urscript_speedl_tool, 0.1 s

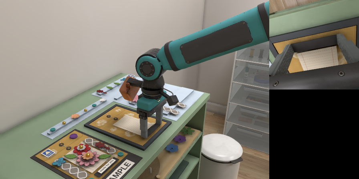R 49 478 728, 0 100 0, -56 0 -83, 85. Camera 494, -1 42 91, 100 2 0

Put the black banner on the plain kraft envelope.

speedl(in_tool([0.000, -0.001, 0.007, 0.00, 0.00, 0.00]), a=5)
rq_move(71)
